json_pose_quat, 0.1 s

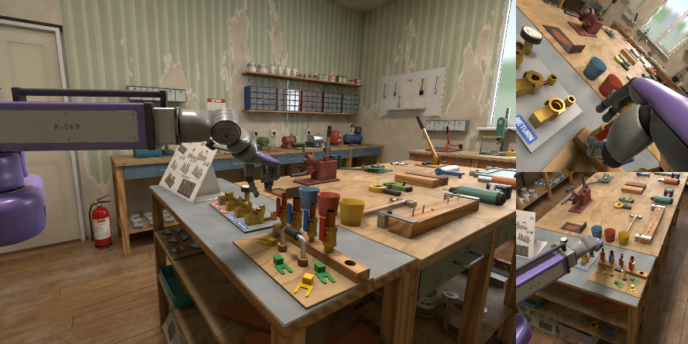R 630 -212 141, 17 3 -98, 97 15 18, 35, tips 15 25 121, 24 79 123, 6 71 123, -8 32 78, -18 32 70. Base. Camera 167 -767 323, 62 77 -18, 78 -63 0
{"arm": {"position": [0.630, -0.212, 0.141], "rotation": [0.056, 0.647, 0.758, 0.069], "gripper": 0.035, "thumb": [0.015, 0.025, 0.121], "index": [0.024, 0.079, 0.123], "middle": [0.006, 0.071, 0.123], "ring": [-0.008, 0.032, 0.078], "little": [-0.018, 0.032, 0.070]}, "base": [0.000, 0.000, 0.000]}

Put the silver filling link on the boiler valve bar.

{"arm": {"position": [0.606, -0.270, 0.138], "rotation": [0.071, 0.694, 0.713, 0.076], "gripper": 0.026, "thumb": [0.015, 0.033, 0.119], "index": [0.024, 0.071, 0.122], "middle": [0.006, 0.067, 0.121], "ring": [-0.008, 0.031, 0.077], "little": [-0.018, 0.032, 0.069]}}
